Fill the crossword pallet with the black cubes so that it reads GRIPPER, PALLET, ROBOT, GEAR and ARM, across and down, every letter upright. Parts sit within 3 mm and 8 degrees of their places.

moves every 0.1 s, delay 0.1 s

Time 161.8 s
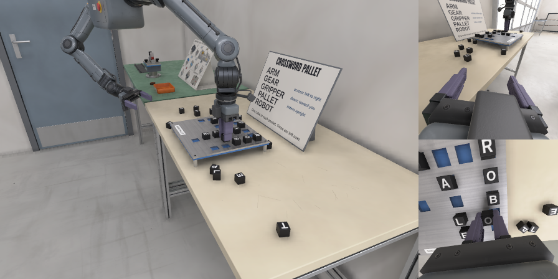C526 R513605460500600500538500408024e463485488 L416607572582518446443518420094e308546641

R501502495
R500500500499500500500
hold
hold
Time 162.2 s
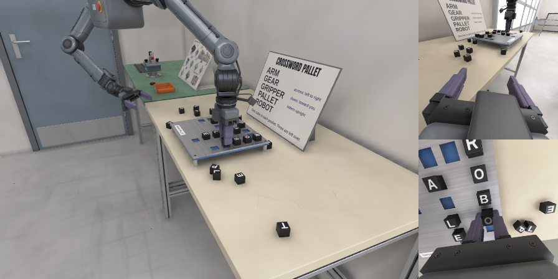C526 R513606458500600500537500407024e463486488 L416607572582518446443518420094e308546641

hold
hold
R500500499
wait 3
R501502501
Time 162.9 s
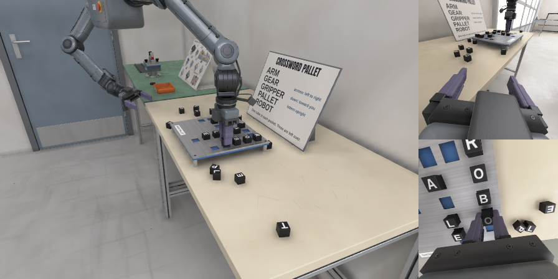C526 R513606458500600500537500407024e463486488 L416607572582518446443518420094e308546641

R501504501
R500506501
R500507501500500500514
R500505500500500500507
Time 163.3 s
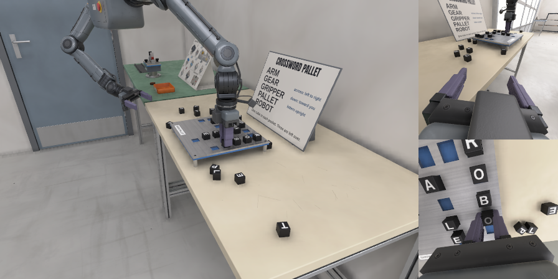C526 R513608459500600500537500407024e465487489 L416607572582518446443518420094e308546641

hold
hold
hold
hold
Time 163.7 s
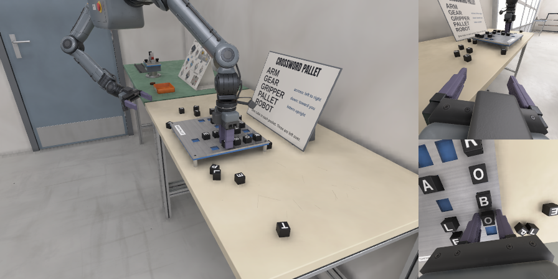C526 R513608458500600500537500407031e465487489 L416607572582518446443518420094e308546641

hold
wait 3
R500486500
R500475502500500500507
R502481510500502501500
